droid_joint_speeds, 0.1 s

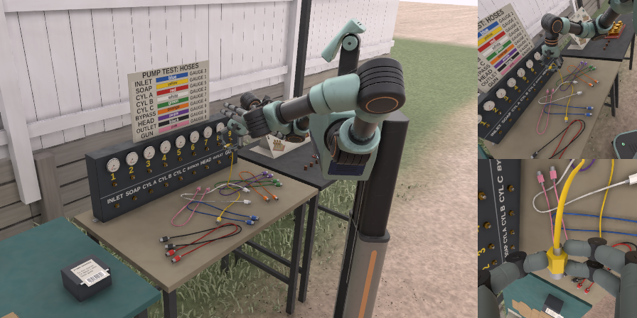R joints 8 46 135 46 -106 -127, 454 -323 283, 42 0 -91, -85 36 -39, 13, tips 0 -16 129, 12 14 131, -12 14 130. L joints 2 137 135 36 50 133, 352 99 553, 4 -94 -34, -91 11 -40, 126, tips 0 102 126, 12 -103 129, -12 -103 129. Torso joints 828. Base. Camera 390 1317 981, 0 -91 -42, -100 -2 3

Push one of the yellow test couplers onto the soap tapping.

[0.55, 1.31, 0.12, 1.26, 0.36, 0.83, 1.00, 0.000, 0.000, 0.000, 0.000, 0.000, 0.000, 0.000, 0.000, 0.000, 0.03, -0.04, 0.01, -0.05, -0.02, 0.05, 0.00, 0.000, 0.000, 0.000, 0.000, 0.000, 0.000, 0.000, 0.000, 0.000, 0.000, 0.000, 0.000, 0.00]
